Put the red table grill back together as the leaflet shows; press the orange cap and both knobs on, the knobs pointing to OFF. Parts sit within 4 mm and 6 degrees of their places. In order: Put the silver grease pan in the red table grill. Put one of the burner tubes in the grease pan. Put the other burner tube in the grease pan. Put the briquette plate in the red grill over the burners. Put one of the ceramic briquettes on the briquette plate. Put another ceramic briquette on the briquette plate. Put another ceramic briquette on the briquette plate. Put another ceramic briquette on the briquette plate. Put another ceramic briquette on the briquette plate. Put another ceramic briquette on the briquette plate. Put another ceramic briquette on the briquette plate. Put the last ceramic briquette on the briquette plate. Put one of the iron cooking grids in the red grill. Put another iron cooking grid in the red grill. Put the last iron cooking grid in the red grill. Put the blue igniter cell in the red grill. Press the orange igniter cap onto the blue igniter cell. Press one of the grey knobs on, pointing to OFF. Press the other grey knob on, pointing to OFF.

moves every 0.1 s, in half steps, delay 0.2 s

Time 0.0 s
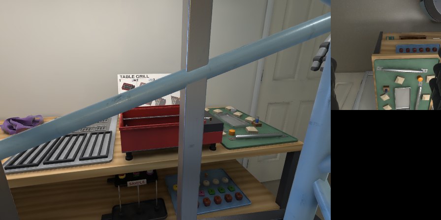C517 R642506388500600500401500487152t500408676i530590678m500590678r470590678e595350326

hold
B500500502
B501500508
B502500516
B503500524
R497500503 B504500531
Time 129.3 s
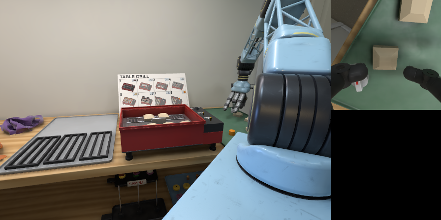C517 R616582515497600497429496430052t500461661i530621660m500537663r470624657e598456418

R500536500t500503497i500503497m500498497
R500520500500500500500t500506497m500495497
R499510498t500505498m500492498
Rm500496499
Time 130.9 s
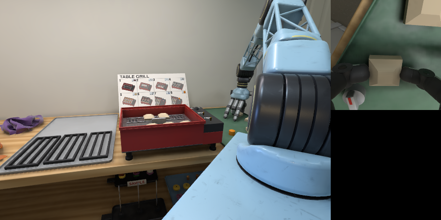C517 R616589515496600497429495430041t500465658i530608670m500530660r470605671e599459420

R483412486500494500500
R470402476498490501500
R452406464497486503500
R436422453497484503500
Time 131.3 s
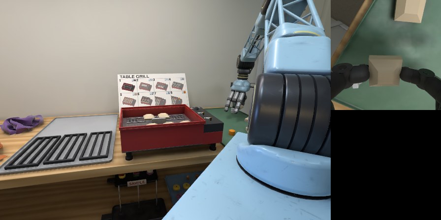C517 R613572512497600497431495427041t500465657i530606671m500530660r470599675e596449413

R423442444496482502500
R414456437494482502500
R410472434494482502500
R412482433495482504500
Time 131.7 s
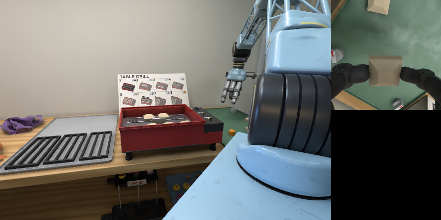C517 R598559501496600494441493419041t500465657i530606671m500530660r470598675e590435403

R408488433495482504500
R408488433494482502500
R407490431494482502500
R408490433494482502500
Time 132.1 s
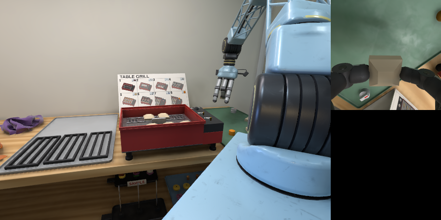C517 R579555487495599491452490413041t500465657i530606671m500530660r470598675e583425394

R410490432494482502500
R408490433494482502500
R408490433494482502500
R410488432494482502500
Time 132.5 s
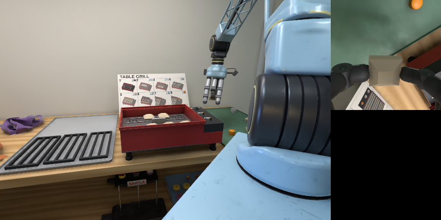C517 R559553472495599488465487407041t500465657i530606671m500530660r470598675e575418387

R410490432494482502500
R408490433496482502500
R408490433496482502500
R408488433494482502500
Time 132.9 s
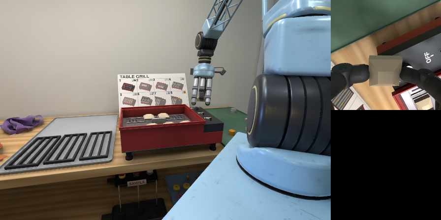C517 R540551458496599485477484404041t500465657i530606671m500530660r470598675e568413380

R410488432494482502500
R410490434494482502500
R408490433494482502500
R408490433494482501500
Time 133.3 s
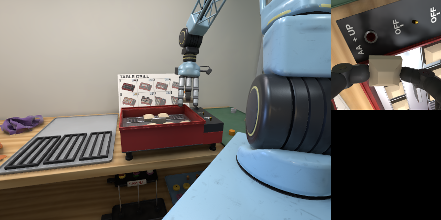C517 R521549443498598482491481402041t500465657i530606671m500530660r470598675e561409374

R410490432496482500500
R408490433496482502500e478496490
R410490432494482502500
R410492434494482501500
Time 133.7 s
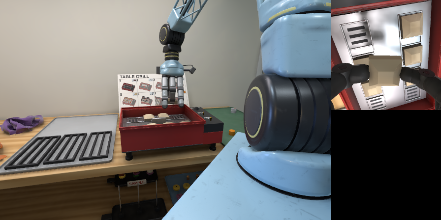C517 R504547431501598479502479402041t500465657i530606671m500530660r470598675e556408371

R408494433496482500500
R408498433496484502500
R414508437496488502500
R423518444
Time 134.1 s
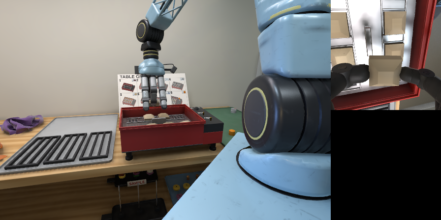C517 R482546415504597476516476404041t500465657i530606671m500530660r470598675e548408370

R444526461498496501500
R468526477
R487520490
R497510497
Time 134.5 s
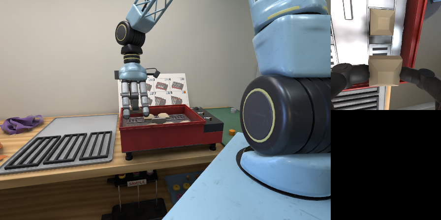C517 R470551405505597475520475405041t500465657i530606671m500530660r470598675e543410375

R500504500
hold
hold
hold
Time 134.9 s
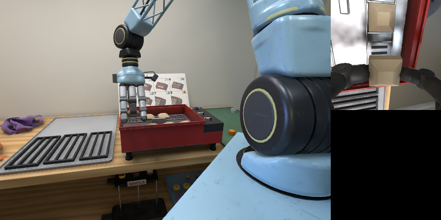C517 R469552405505597475520475405041t500465657i530606671m500530660r470598675e542411376

R502506499495500498500
R503518497488500498500
R501536497488500498500
R500548500493500499500t500504499i500501499m500493497r500499500
